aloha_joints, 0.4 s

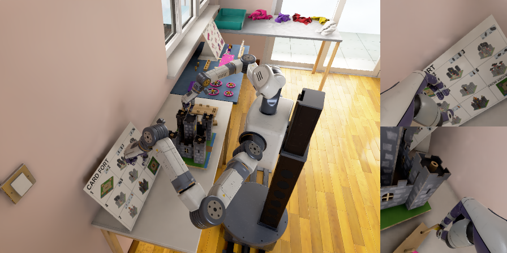R joints 105 53 -104 111 92 -48 14, 534 -135 103, -2 4 -100, 69 72 1, 0, tips 15 40 124, 16 52 126, 6 44 65, -10 41 58, -21 40 53. L joints 119 85 -84 108 83 -91 31, 466 463 272, 0 0 -100, -98 -19 0, 27, tips 15 -26 124, 24 -68 125, 7 -68 125, -10 -40 66, -22 -39 59. Torso joints 488. Base. Camera -45 977 1060, 35 -67 -65, -90 -44 -2
[2.074, 1.486, -1.471, 1.881, 1.445, -1.588, 0.547, 0.28, 0.015, -0.026, 0.124, 0.024, -0.068, 0.125, 0.007, -0.068, 0.125, -0.010, -0.040, 0.066, -0.022, -0.039, 0.059, 1.828, 0.920, -1.810, 1.934, 1.598, -0.833, 0.246, 0.00, 0.015, 0.040, 0.124, 0.016, 0.052, 0.126, 0.006, 0.044, 0.065, -0.010, 0.041, 0.058, -0.021, 0.040, 0.053, 0.488, 0.000, 0.000, 0.000]

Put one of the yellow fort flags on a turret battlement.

[2.075, 1.485, -1.470, 1.880, 1.445, -1.589, 0.547, 0.28, 0.015, -0.026, 0.124, 0.024, -0.068, 0.125, 0.007, -0.067, 0.125, -0.010, -0.041, 0.065, -0.021, -0.039, 0.059, 1.949, 0.902, -1.741, 1.885, 1.752, -0.969, 0.204, 0.00, 0.016, 0.048, 0.122, 0.017, 0.044, 0.123, 0.006, 0.045, 0.064, -0.011, 0.042, 0.057, -0.021, 0.041, 0.052, 0.488, 0.000, 0.000, 0.000]
